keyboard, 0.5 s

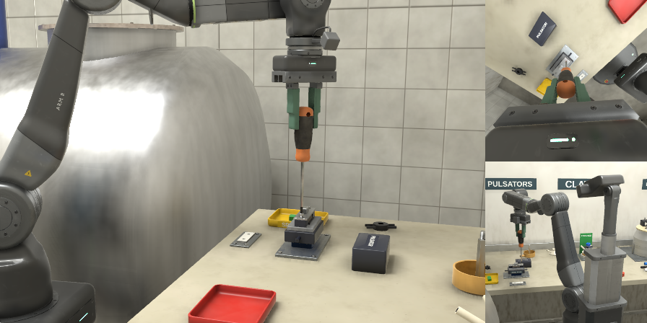R 112 117 1049, 0 100 -1, -88 -1 -47, 31. Camera 367, 0 18 98, 100 0 0

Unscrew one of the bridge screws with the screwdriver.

> d1 r5 e12 x16
